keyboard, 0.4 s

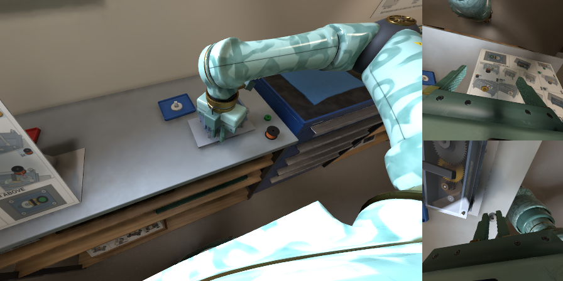R 23 365 273, 0 100 0, 80 1 -60, 17. L -422 174 88, 1 100 0, -94 1 -35, 110. Base. Head -21 55. Camera 1279, 0 82 57, 100 0 0

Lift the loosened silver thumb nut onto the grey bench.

R> d5 f29 s8 e50 x8
